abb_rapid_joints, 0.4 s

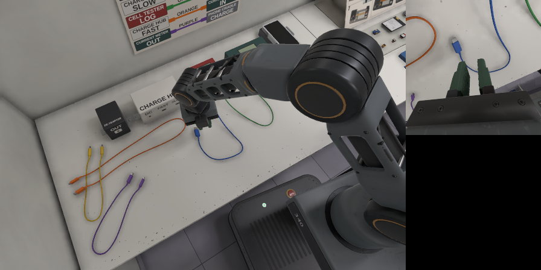R joints 57 43 94 -9 50 50, 301 -407 98, -16 3 -99, -97 18 17, 18. Torso joints 519. Base. Camera 436 -60 793, -15 -40 -90, -93 37 -1
MoveAbsJ [56.7,43.1,94.4,-9.0,49.7,50.3], vmax, fine, tool0;
g_MoveTo 17.7;
Set_torso [518.9];
Set_base [0.0,0.0,0.0];

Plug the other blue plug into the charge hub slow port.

MoveAbsJ [57.5,43.0,96.0,-6.0,45.5,47.1], vmax, fine, tool0;
g_MoveTo 20.7;
